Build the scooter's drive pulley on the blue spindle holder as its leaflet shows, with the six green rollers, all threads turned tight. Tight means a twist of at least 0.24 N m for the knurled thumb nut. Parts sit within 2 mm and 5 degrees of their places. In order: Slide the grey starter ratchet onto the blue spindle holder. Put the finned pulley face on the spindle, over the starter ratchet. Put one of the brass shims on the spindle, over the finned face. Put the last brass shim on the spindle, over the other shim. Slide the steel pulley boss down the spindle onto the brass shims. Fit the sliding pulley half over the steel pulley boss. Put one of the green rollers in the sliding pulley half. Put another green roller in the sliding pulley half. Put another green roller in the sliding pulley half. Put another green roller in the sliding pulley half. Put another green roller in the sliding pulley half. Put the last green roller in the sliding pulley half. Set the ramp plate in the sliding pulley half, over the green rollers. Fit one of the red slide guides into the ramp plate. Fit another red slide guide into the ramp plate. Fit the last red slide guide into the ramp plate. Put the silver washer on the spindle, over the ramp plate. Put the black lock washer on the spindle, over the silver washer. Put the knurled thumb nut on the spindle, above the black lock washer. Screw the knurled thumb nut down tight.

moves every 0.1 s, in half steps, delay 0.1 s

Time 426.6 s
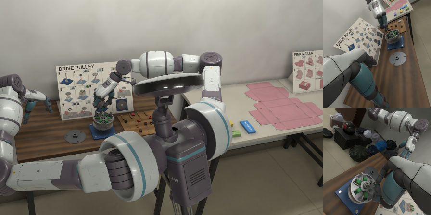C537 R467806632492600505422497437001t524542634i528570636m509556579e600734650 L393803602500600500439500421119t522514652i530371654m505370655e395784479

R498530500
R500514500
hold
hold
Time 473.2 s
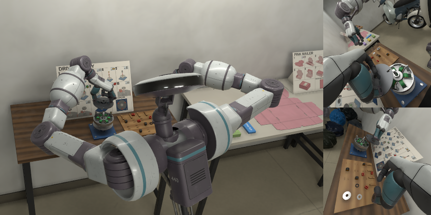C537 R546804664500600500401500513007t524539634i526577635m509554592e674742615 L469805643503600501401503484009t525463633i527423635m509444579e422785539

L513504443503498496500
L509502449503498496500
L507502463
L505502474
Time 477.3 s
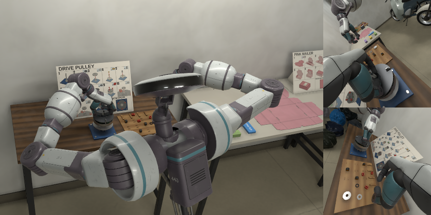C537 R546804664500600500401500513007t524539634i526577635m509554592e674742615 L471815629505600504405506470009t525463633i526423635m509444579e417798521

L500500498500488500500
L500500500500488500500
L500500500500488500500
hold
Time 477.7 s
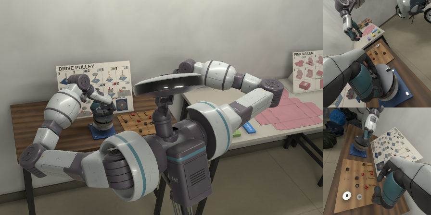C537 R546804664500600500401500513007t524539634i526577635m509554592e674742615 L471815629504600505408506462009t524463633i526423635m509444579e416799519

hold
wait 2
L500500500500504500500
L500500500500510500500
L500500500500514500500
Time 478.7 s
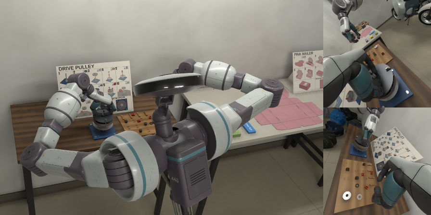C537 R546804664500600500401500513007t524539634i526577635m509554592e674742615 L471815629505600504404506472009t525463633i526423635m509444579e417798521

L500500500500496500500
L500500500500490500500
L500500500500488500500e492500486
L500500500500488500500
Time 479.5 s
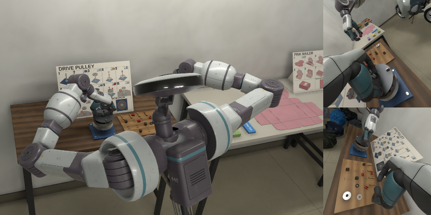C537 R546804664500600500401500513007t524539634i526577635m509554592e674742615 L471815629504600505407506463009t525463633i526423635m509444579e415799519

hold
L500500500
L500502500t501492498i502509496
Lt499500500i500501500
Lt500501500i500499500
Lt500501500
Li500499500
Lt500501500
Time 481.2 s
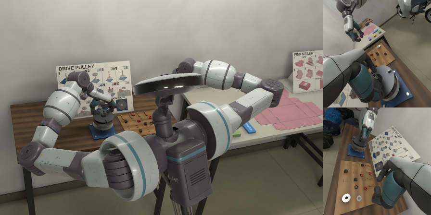C537 R544802664500600500402500520007t524539634i526577635m509554592e674742615 L470810629504600505407505463019t524470633i525416635m509445592e415797520

R461536481502546500500 L430468473498484500500t500500501m500500501
R453546479502554502500 L401482463498480500500t500501501
R449548476502556502500 L382492456498478502500i500499500e459484427
R451550479502556502500 L375496452498476502500e460482421
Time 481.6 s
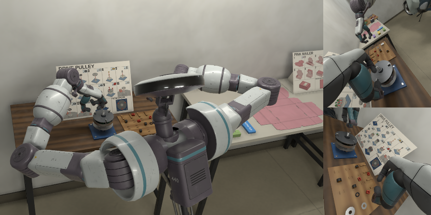C537 R536810660500600499414500550007t524539634i526577635m509554592e671741618 L455804623503600504412505452017t524468634i525416635m509445593e409794513

R451552479504558501500 L373496452498476502500e463482424
R453556479504556501500 L375496452498476502500e469484427
R457560480504554501500 L375496452496476501500e472482432
R464558485504548501500 L373496452496476501500e475480436
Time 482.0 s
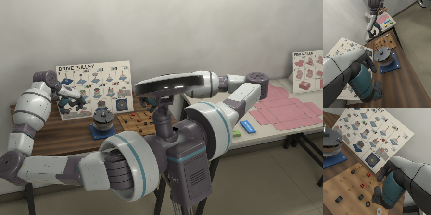C537 R527820656499600500439499579007t524539634i526577635m509554592e659741628 L429803614502600503421503438017t524468634i526416635m509445593e401791497

R474558489504540501500e427510543 L373496452498476502500e479480439
R485554493502528500500e443510532 L378496455498476502500e482480444
R494546497500518498500 L390496459498478502500
R500534498500510498500 L412502468498482502500
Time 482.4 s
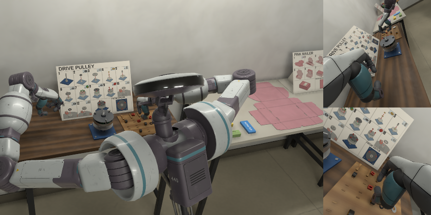C537 R522832654499600502462498592007t524539634i526577635m509554592e644744637 L401802605501600501434502425017t524468633i526416635m509445593e396786483

L441510477498488502500
L470512488
L487506495500498502500
hold
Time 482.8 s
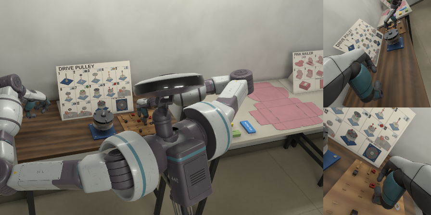C537 R522834654499600502463498593007t524539634i526577635m509554592e643745638 L393804602501600500438501421017t524468634i526416635m509445593e395785480

hold
L502500500
R498502502
R494506501
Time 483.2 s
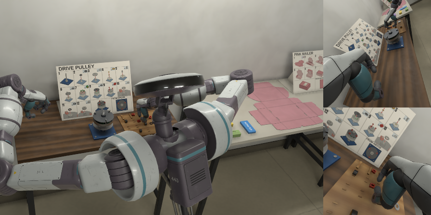C537 R522834654500600502463498593007t524539634i526577635m509554592e643745638 L393804602500600500439501421017t524468633i526416635m509445593e395785480

R488512498
R486518497
R490522498
R496520499
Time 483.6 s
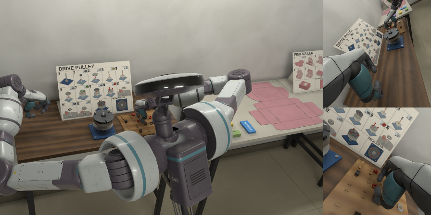C537 R520837654500600502463498593007t524539634i526577635m509554592e640746639 L393804602500600500439500421017t524468633i526416635m509445593e395785480

R500514500
R500508500
hold
hold
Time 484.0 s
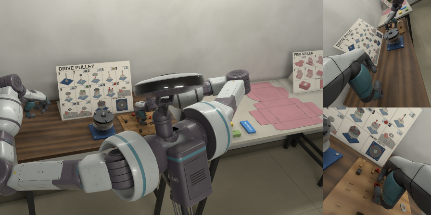C537 R520840654500600502463498593007t524539634i526577635m509554592e640747639 L393804602500600500439501421017t524468634i526416635m509445593e395785480

hold
Rt500503499i500497500
Rt500505499i501495500
hold
Rt500503500i501495500
Rt500502500i500495500
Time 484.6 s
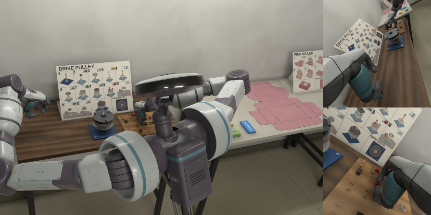C537 R520840654500600502463498593001t524543633i527573635m509554592e639747639 L393804602500600500439501421017t524468634i526416635m509445593e395785480

Rt500499500i499500500
Rt500500499i500499499
Rt501502499i501498498m500500497
R500496500m500499496
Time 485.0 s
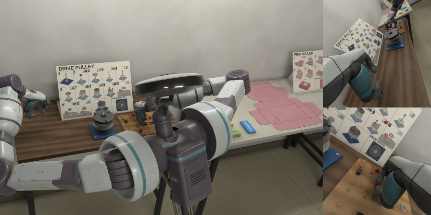C537 R520839654500600502463498593000t524543633i527572635m509555592e639747639 L393804602500600500439501421017t524468634i526416635m509445593e395785480

R500486500t500503499i500496498
R496474499500498500500m500500496
R489462496500494500500t500504498i500495498m500500496e502482500
R474454489500490500500t501505498i501495498m500500496e489478506
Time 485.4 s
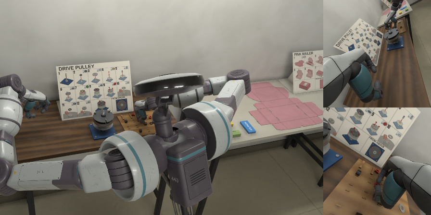C537 R520837654499600502463498593000t524543633i527571635m509554588e640746639 L393804602500600500439501421017t524468633i526416635m509445593e395785480

R453448481500484500500m500500496e475480512
R434446473500478500500m500500496e460480517
R416440468500472500500e443474522
R409436465500470500500m500501497e437472523
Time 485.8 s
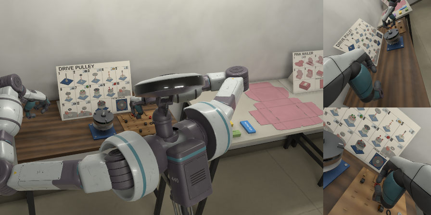C537 R511827651499600502453498588000t524543633i527571635m509554583e636742641 L393804602500600500439501421017t524468633i526416635m509445593e395785480

R403432462500468500500e433470522
R407432464500470502500e434466518
R419444467500474500500m500501498e434466516
R434456473500478500500
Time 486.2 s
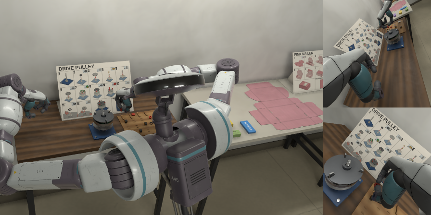C537 R492814644499600502436497576000t524543633i527571635m509555580e622736646 L393804602500600500439500421017t524468634i526416635m509445593e395785480

R447470480500482500500
R466488488498488502500
R483506493
R496514497
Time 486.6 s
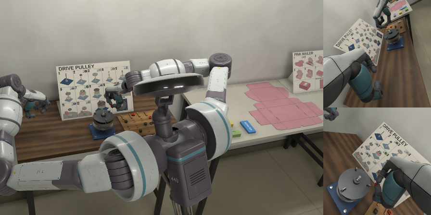C537 R481807640499600502426498568000t524543633i527571635m509556578e613732648 L393804602500600500439501421017t524468634i526416635m509445593e395785480

hold
hold
hold
R500500500495500503500
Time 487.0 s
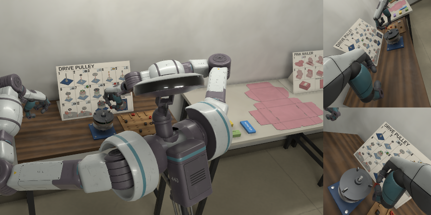C537 R480809640498600501426498567000t524543633i527571635m509556578e612733648 L393804602500600500439501421017t524468634i526416635m509445593e395785480

R498502498491500504500
R496502497485500505500
R495502495483500505500
R493502493485500505500
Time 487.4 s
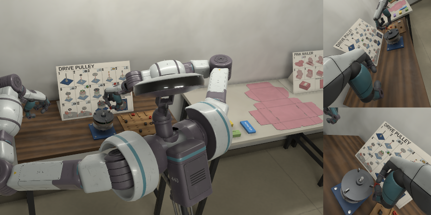C537 R480809639495600494426501567000t524543633i527571635m509556578e614734648 L393804602500600500439501421017t524468634i526416635m509445593e395785480

R494504491489500504500
R494506491493500503500e498498500
R495506493
hold
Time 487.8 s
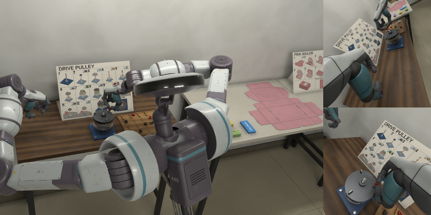C537 R478810637493599488426503567000t524543633i527571635m509556578e614734648 L393804602500600501439501421017t524468634i526416635m509445593e395784480

R500506498
hold
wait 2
R500502500502498500500
R502502502502496502500
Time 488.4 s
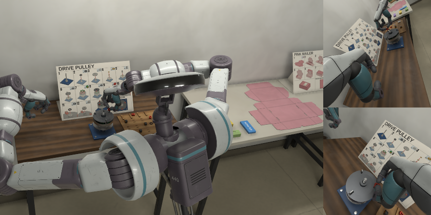C537 R478811637493599487426503567000t524543633i527571635m509556578e614735648 L393804602500600500439501421017t524468634i526416635m509445593e395785480

R502504502501496504500
hold
R500504502
hold
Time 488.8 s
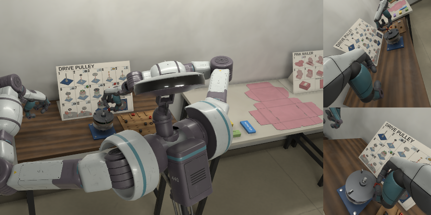C537 R478811637491599488425501566000t524543633i527571635m509556578e616736648 L393804602500600500439501421017t524468634i526416635m509445593e395785480

R498504502
hold
R500502500
R502502500
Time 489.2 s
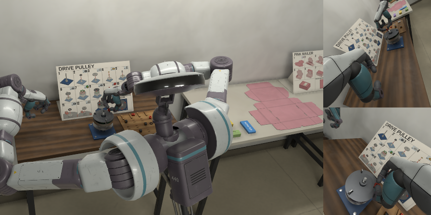C537 R478812637491599488425501566000t524543633i527571635m509556578e615736648 L393804602500600500439501421017t524468634i526416635m509445593e395785480

R502506500
R500508500
R500510500
R500510500
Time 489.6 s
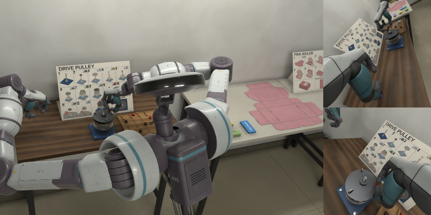C537 R478813637491599488425501566000t524543633i527571635m509556578e615737648 L393804602500600500439501421017t524468634i526416635m509445593e395784480

R500508500
R500506500
hold
hold
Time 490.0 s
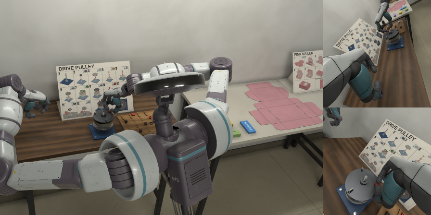C537 R478814637491599488425501566000t524543633i527571635m509556578e615737648 L393804602500600500439501421017t524468634i526416635m509445593e395784480

hold
Rt500503498i500498499
Rt500500499i500499500
Rt500499500i500501500
hold
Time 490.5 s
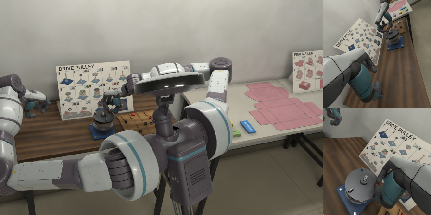C537 R478815637491599488425501566000t524543633i527571635m509556578e615738648 L393804602500600500439501421017t524468634i526416635m509445593e395784480

Rt500498501i500502500
Rt500496500i499505500m500499505
Ri499506500m500498509
Rt500498500m500499510
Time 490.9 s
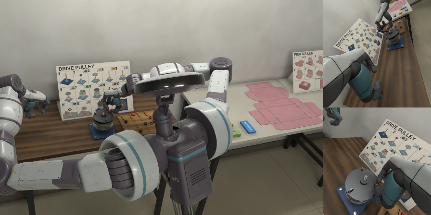C537 R478815637491599488425501566003t524541633i527573635m509556579e615738648 L393804602500600500439501421017t524468634i526416635m509445593e395784480

Rm500500509
hold
R500496500m499500504
R500490500
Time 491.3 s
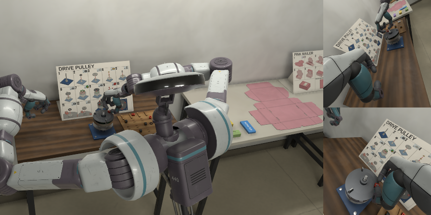C537 R478815637491599488425501566007t524539633i526578635m509554591e615737648 L393804602500600500439501421017t524468634i526416635m509445593e395785480

R500480500
R500472498
R502466500
R506468503500498500500e507480497
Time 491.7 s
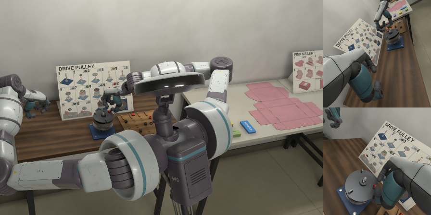C537 R478811637491599488425501566007t524539633i526578635m508554593e616736648 L393804602500600500439501421017t524468634i526416635m509445593e395785480

R518480512500496498500
R541500522502492498500
R564516536504486499500
R589534549505482497500e591512472
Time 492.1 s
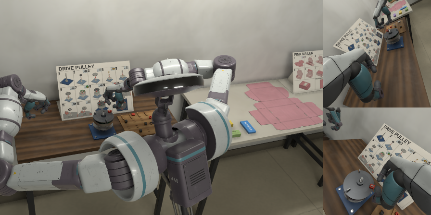C537 R482807639492599489423501564007t524539633i526578635m508554593e620734647 L393804601501600500439501421017t524468634i526416635m509445593e395785480

R602544555507478497500e602512464
R607548558507478497500e603514458
R607552557507478497500e600518455
R605550558507478497500
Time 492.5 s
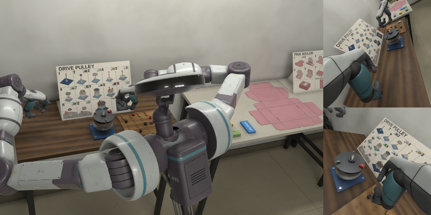C537 R501815649495600493415500552007t524539633i526578635m508554593e640737639 L393804602500600500439501421017t524468634i526416635m509445593e395785480

R607548560507476497500
R607548560506478499500
R600546555506480499500
R585544544506482499500
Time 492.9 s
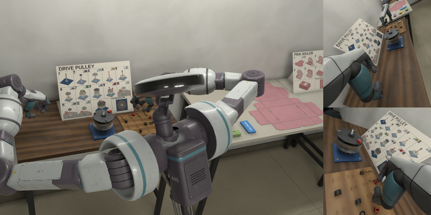C537 R523825661497600497408499538007t524539633i526578635m508554593e657741629 L393804602500600500439501421017t524468634i526416635m509445593e395785480

R559538533504486499500
R531534518502492498500
R509524506
hold
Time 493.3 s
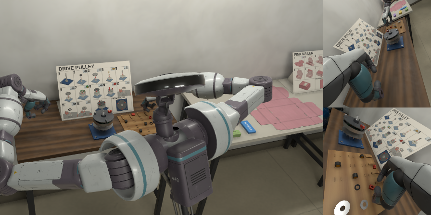C537 R536833667498600500404498529007t524539633i526578635m508554593e664743624 L393804602500600500439501421017t524468634i526416635m509445593e395785480

R500504500
hold
hold
R495510493502500500500e497492504
R490522486
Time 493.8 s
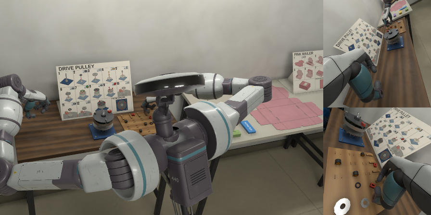C537 R537834668498600500404498529007t524539633i526578635m508554593e664743624 L393804602500600500439501421017t524468634i526416635m509445593e395785480

R492526488
R499524494
R500512500
R500504500
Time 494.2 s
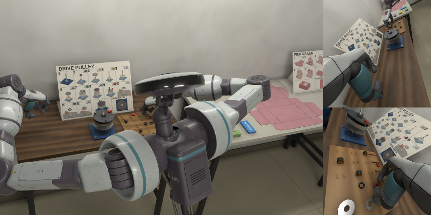C537 R535839666498600501404498529007t524539633i526578635m508554593e662743625 L393804602500600500439501421017t524468634i526416635m509445593e395785480

hold
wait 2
Rt500503500i500497500
Rt500505500i500495500
hold
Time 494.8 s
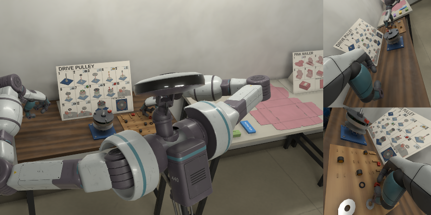C537 R535839666498600501404498529005t524540633i526577635m508554593e662743626 L393804602500600500439501421017t524468634i526416635m509445593e395785480

Rt500504500i500495500
Rt500503500i500495500
Rt500503500i500495500
Rt500499499i500499499
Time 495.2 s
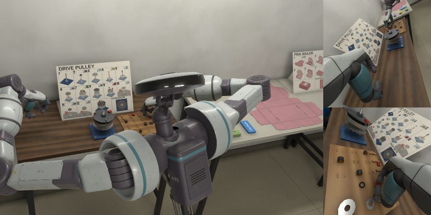C537 R535839666498600501404498529000t524544634i527572636m508554593e662743626 L393804602500600500439501421017t524468634i526416635m509445593e395785480

Rt501502498i501497497m500500498
R500496500m501499496
R500486500t501504498i501495498
R497472495500498500500t501505498m500500496
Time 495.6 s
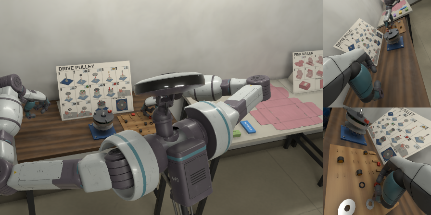C537 R535839666498600501404498529000t524543633i527571635m508554591e662743626 L393804602500600500439501421017t524468634i526416635m509445593e395785480

R490460486500496500500i501495498m500500496
R480454468500490500500t501506498m500500496
R467452447500484500500m500500496
R454454430500480500500
